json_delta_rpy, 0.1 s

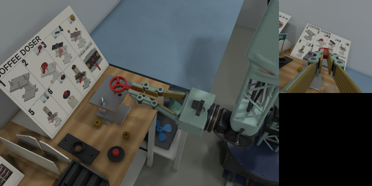R 607 517 973, 100 -1 1, -1 -97 25, 12. Camera 368 1021 1629, 27 -58 -77, -91 -41 0

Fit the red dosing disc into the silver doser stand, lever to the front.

{"arm": {"position": {"x": 5.9, "y": -0.2, "z": -5.7}, "rotation": {"roll": 3.9, "pitch": 0.1, "yaw": 0.0}, "grip": 0.00}}
